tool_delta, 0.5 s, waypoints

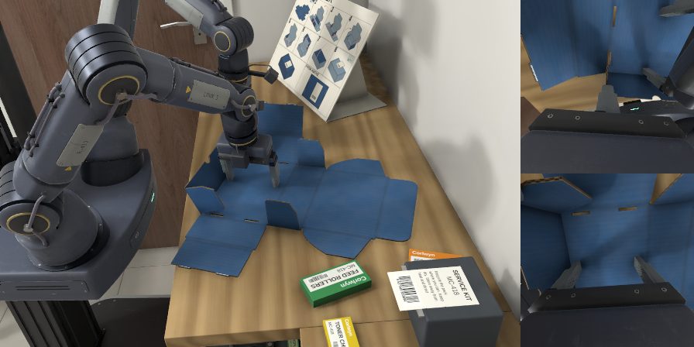R -72 641 918, 7 98 20, 95 0 -33, 99. L -110 568 1031, -10 99 4, -33 0 -95, 0. Base. Camera 1507, -5 56 82, 100 8 0

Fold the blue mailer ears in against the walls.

R497499511500500500501 L530501513500498500501 B500500500
